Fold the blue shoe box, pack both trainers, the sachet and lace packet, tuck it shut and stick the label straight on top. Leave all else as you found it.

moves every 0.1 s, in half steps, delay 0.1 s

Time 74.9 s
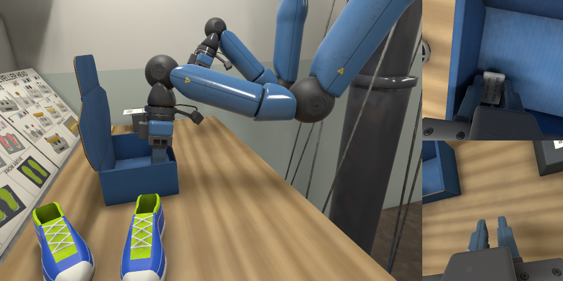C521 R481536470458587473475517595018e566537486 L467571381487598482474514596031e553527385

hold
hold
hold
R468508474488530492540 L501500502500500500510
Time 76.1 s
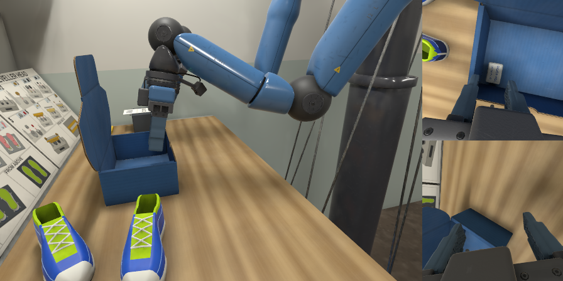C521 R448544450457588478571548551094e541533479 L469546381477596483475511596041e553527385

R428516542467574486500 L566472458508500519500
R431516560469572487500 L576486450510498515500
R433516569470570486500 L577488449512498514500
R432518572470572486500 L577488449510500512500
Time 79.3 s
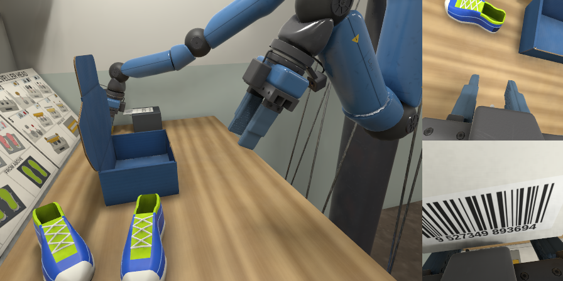C521 R394574492466594491527501404094e490495491 L511536353451587503475483595041e593537381

R500500500500500500460
R503494500500500500460
R511464504499500498460
R519430507499500496500
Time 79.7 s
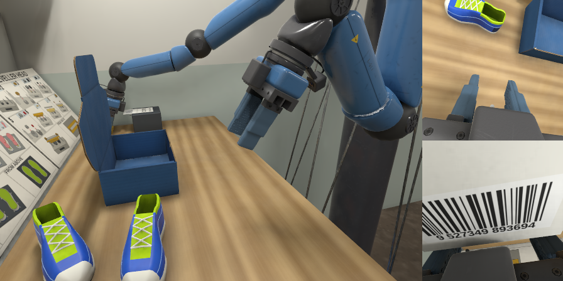C521 R394570493467594491527501404094e492499491 L511536353451587503475483595041e593537381

R528416508
R529420507500500497460
R518452503500500497460
R506484501499500498460
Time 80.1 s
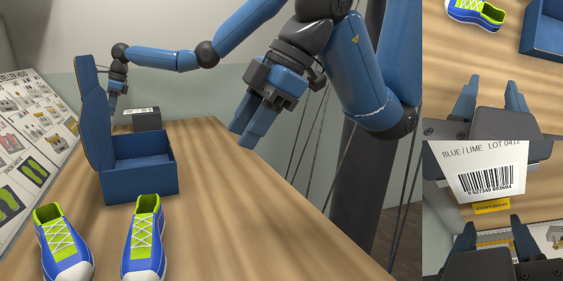C521 R400555494468594491527500404038e498506492 L511536353451587503475483595041e593537381

R500500500499500498462
hold
hold
R500506500500500503540
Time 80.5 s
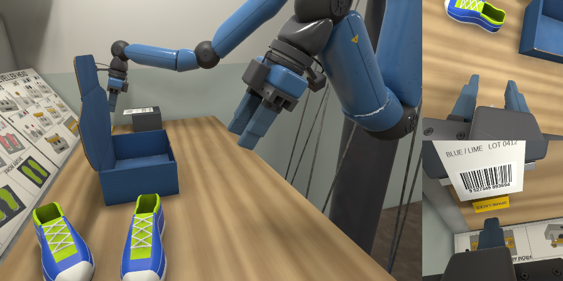C521 R400555494469595491527499404000e497505492 L511536353451587503475483595041e593537381

R500512500499500506540
R500516500498500507540
R499516498498500507540
R494520499498500504540
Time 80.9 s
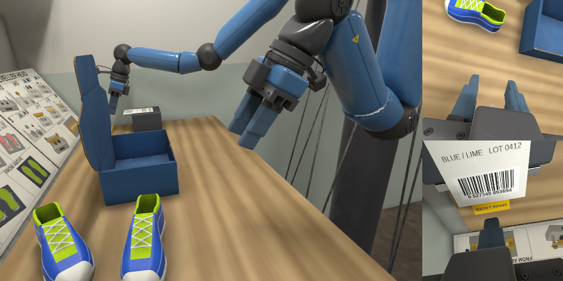C521 R399558494465593490527500404012e500508492 L511536353451587503475483595041e593537381

R490524498501500502540
R490526498500500500540
R491526495500500500540
R490524498500500500539
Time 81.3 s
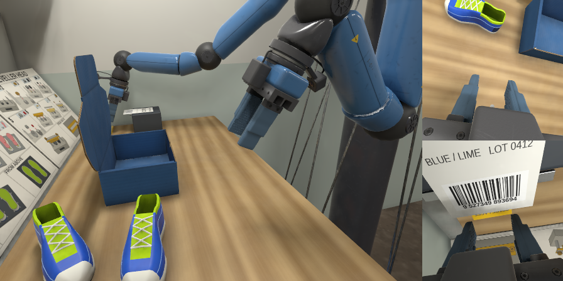C521 R397564493464593490527500404069e498506492 L511536353451587503475483595041e593537381

R490526498
R490526498
R489524496
R489526496
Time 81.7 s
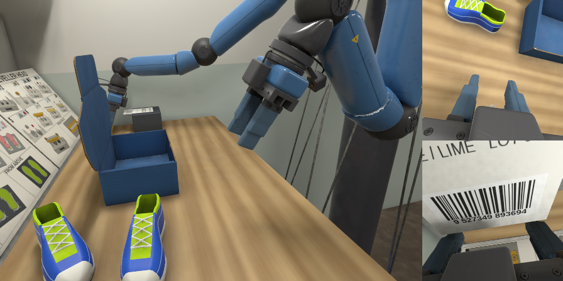C521 R395570493464593489527499404094e494501492 L511536353451587503475483595041e593537381

R490524498
R496514498
hold
hold
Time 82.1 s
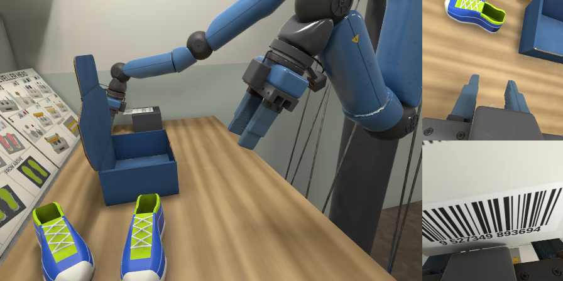C521 R394573492464593489527500404094e491497492 L511536353451587503475483595041e593537381

hold
R500502500501500502460
R500500500501500502460
R499502498498500501460
R499502498498502501460
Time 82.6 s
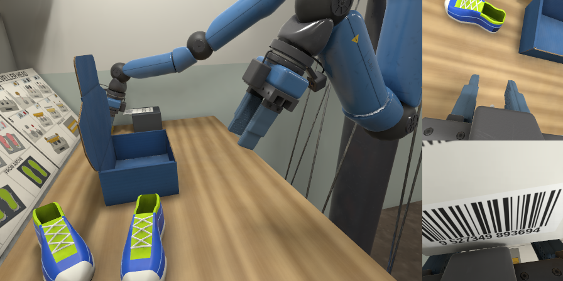C521 R394573492464593490528500404079e491497492 L511536353451587503475483595041e593537381

R500502500500502500460
R500502500500500500490
R501490502501500502490
R507468502500500500490
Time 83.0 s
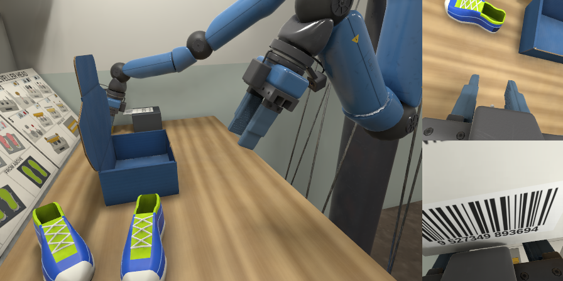C521 R394573492464593490527500404073e492499492 L511536353451587503475483595041e593537381

R511448504
R521436506
R526430507
R528430508500500500500
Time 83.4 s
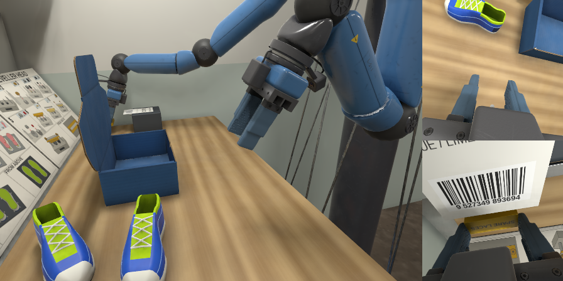C521 R397561493464593490527500404073e499507492 L511536353451587503475483595041e593537381

R519446507
R508476504
hold
hold
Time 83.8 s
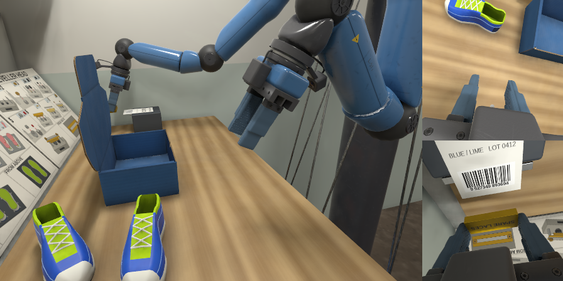C521 R401552494464593490527500404073e500509492 L511536353451587503475483595041e593537381

hold
R533496465502484499500
R566494432503468497500
R578496419503464497500
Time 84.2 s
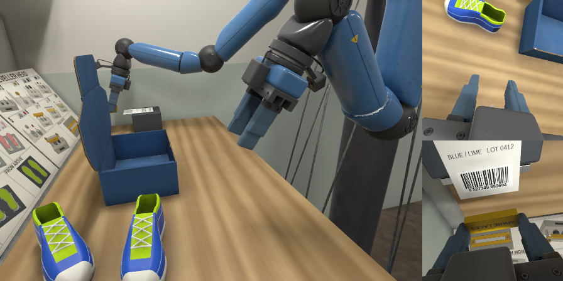C521 R407552487466593487538501408073e505514489 L511536353451587503475483595041e593537381

R578494419502464496500
R577496420502462493500
R577498420502462493500
R578498422502462496500
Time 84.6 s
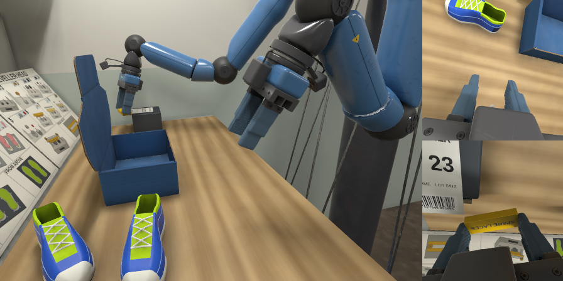C521 R422551472473594481560501420073e515521484 L511536353451587503475483595041e593537381

R578496422502462496500
R577494420503462495500
R574496417503462495500
R568496412502462496500
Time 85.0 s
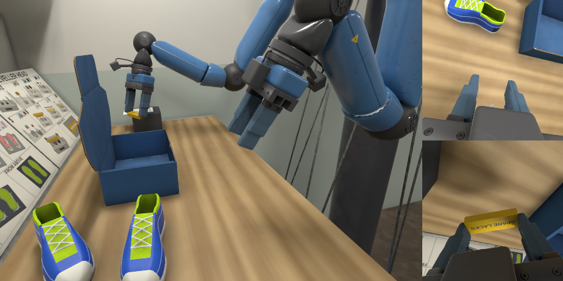C521 R439550454481595477580501440073e523526478 L511536353451587503475483595041e593537381

R557496406499462496500
R540496399496462498500
R528496396494462499500
R521494394494462499500
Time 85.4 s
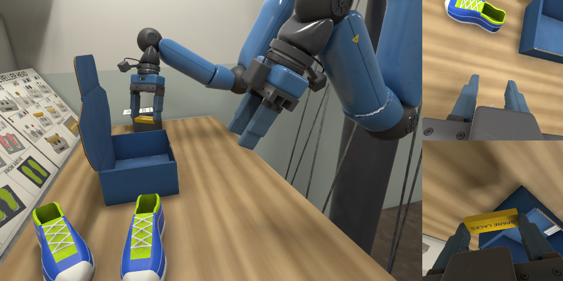C521 R450549433490596472594500466073e524526471 L511536353451587503475483595041e593537381

R518494394494464499500
R517494392494464502500
R517494392494464502500
R517494395494464499500
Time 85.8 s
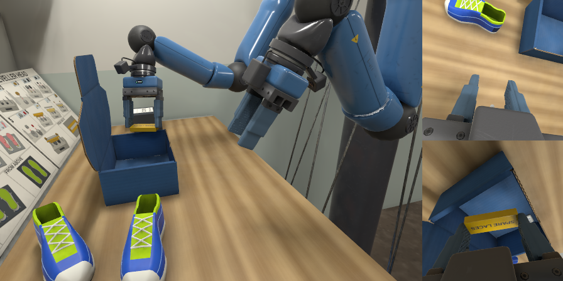C521 R454548409499594467600499493073e520521461 L511536353451587503475483595041e593537381

R517496395494466499500
R515506402493468501500
R511518410494472502500
R505538431496482501500
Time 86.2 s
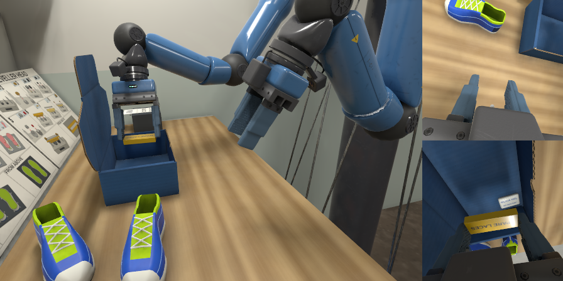C521 R457549387508593464598499519073e516513450 L511536353451587503475483595041e593537381

R499558452498492501500
R496568470498496501500
R495566478
R495558488
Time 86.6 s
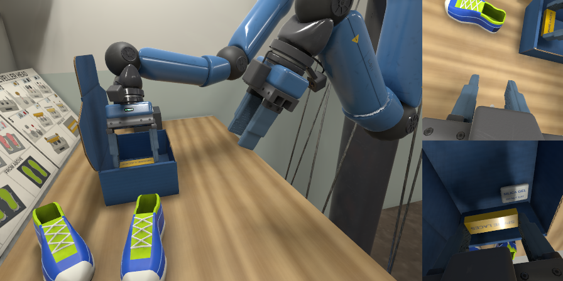C521 R457562376510593464596500527073e514509446 L511536353451587503475483595041e593537381

R498548494
R499528498
hold
hold
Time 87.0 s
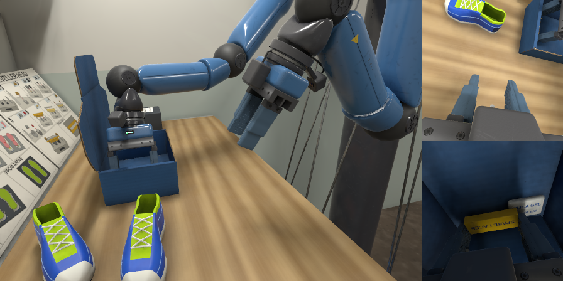C521 R457570375510593464596500526073e514509445 L511536353451587503475483595041e593537381

hold
R500500500500500500510 L477508491481528495533
R500494500500500500508 L454516479464556491500
R501464502 L444516476459566488500
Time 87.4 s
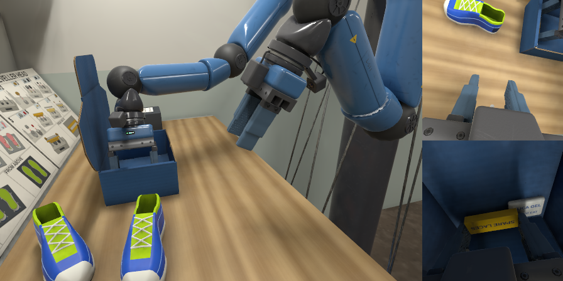C521 R457570375510593464597500526073e514509445 L508537352453588501489493599041e587537378

R503434503 L444516476457566486500
R506414508 L448516478457566483500
R513408518 L448514478459566482500
R518418537502490506500 L448514478463568481500
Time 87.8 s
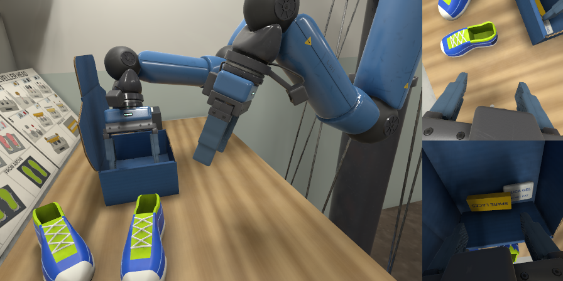C521 R458555376509593463597501526081e515511446 L495541346463593494540522589074e574535374

R519436557506480513500 L448516478468570477500
R521464579508468519500 L448516478470570476500
R521486594510460525500 L447516477472570476500
R522494599507460530500 L445514478472570476500
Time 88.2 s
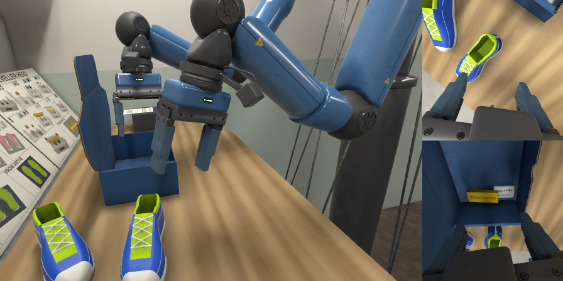C521 R462543390504595469589511543081e521519453 L483545341475596487583528548074e561530370

R522494599504462536500 L451512478472566479500
R522494599505460537500 L471506487483540488500
R522494599508460538500 L493500498495514497500
R522494599512460537500
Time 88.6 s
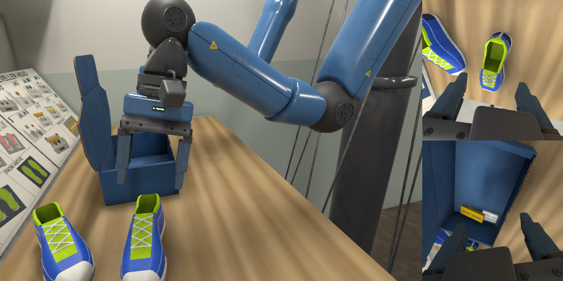C521 R467541412486595471567531568081e534529466 L475547338482596481597520509074e554527369

R522492599515460534500
R521492597516460531500
R520494596517460527500
R520494596519460526500
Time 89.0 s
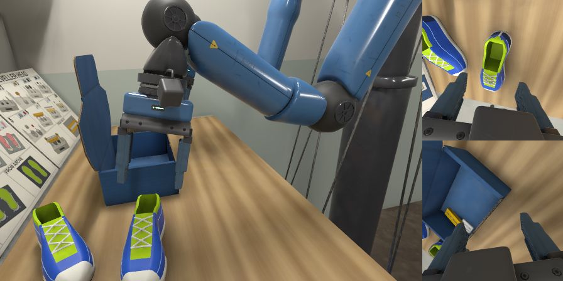C521 R472540433471592473534536587081e548535477 L475547338481596481597521509074e554527369

R521492597519460523500 L500500500
R521492597519458520500
R521492594518458519500
R521492594517458520500
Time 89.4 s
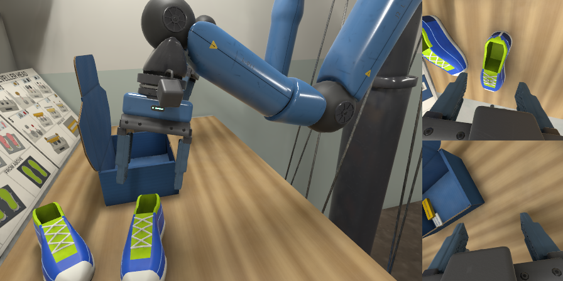C521 R476538454463589475499527596081e559537484 L475547338481596481597521509074e554527369

R519492588514462520500
R512496555509476514500
R505500519
hold
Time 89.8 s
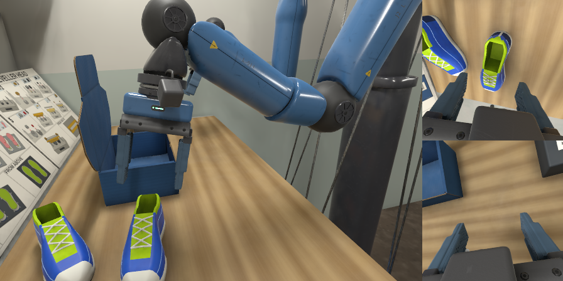C521 R480536469458587473474518595081e565537486 L475547338481596481597521509074e554527369

hold
hold
hold
L493524495
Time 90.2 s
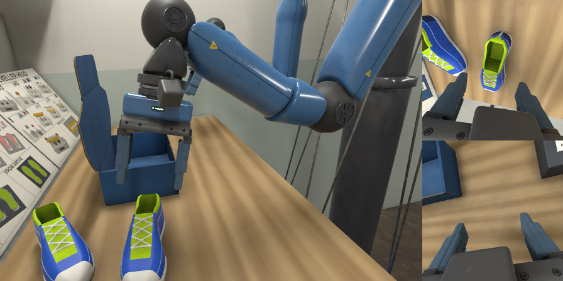C521 R480536469458587473475517595081e565537486 L475547338481596481597521509074e554527369

L488552489500502500500
L488564486
L488562486
L490552491
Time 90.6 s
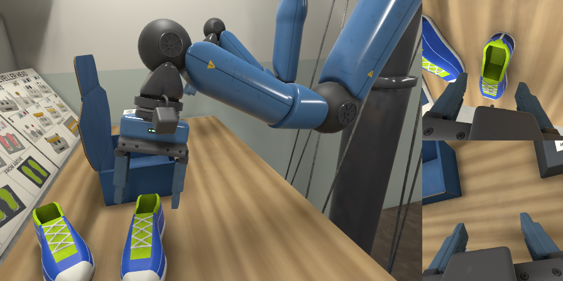C521 R480536469458587473475517595081e565537486 L473558335481596481598520508074e556528369

L492538494
L497518497498500501500
hold
hold
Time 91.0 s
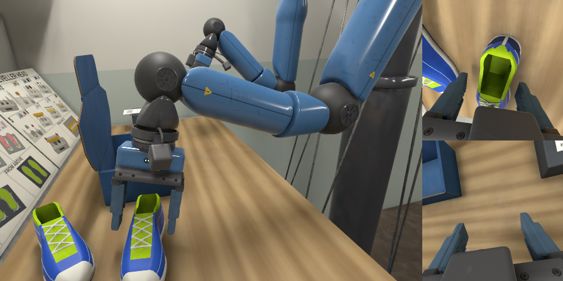C521 R480536469458587473475517595081e565537486 L471565334481596481597521508074e556528369

hold
L500500500500500500460
L500500500500500500460
L500500500500500500460
L500498500500500500460
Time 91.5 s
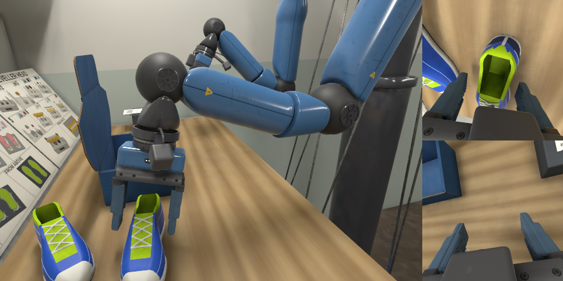C521 R480536469458587473475517595081e565537486 L471565334481596481597521508063e556528369

L500498500500500500460
L500498500500500500490
L500494500500500500490
L500466500500500500490
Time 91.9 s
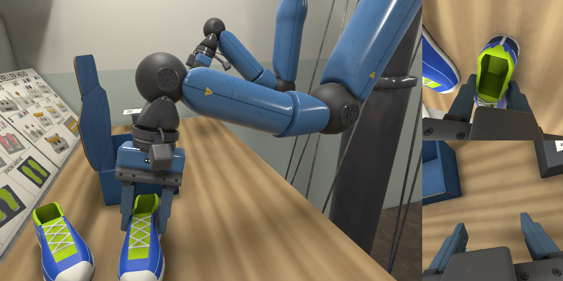C521 R480536469458587473475517595081e565537486 L471565334481596481597521508046e556528369

L501438502
L503422503
L504418505
L508418506500500503500
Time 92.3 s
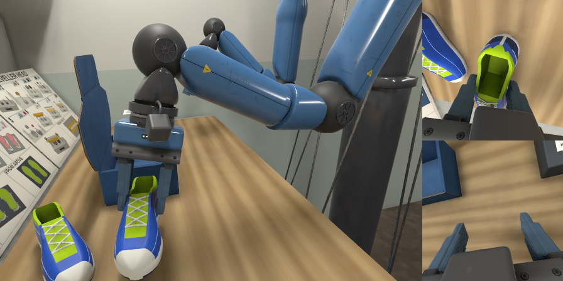C521 R480536469458587473475517595081e565537486 L471552334481596481597521508046e552526368

L508424506497500505500
L504454505
L501486502
hold
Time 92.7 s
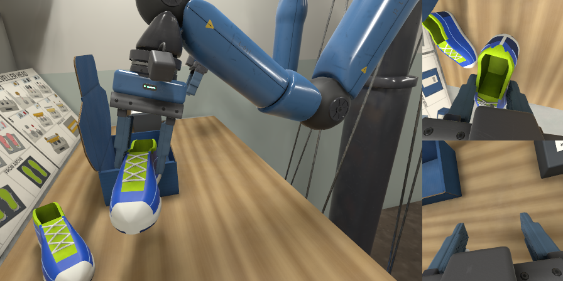C521 R480536469458587473475517595081e565537486 L473539336478595479597524508046e550525368

hold
L485498541500498503500
L470494582500494503500
L467494598498494504500
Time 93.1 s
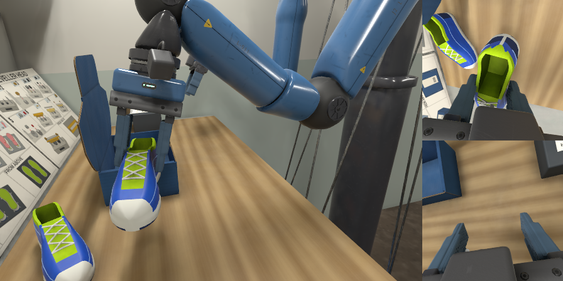C521 R480536468458587473475517595081e565537486 L470539341478595479597524509046e549525372

L467494598501494504500
L467496598503494503500
L467494595501494502500
L466496593501494502500
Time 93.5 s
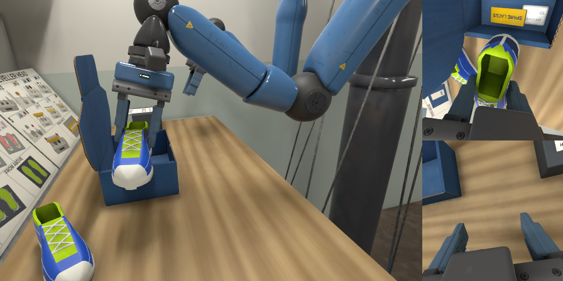C521 R480536469458587473475517595081e565537486 L462538366477595478595527514046e544522380

L466496593502494499500
L469494597503492497500
L469494597502492496500
L467498595501492494500
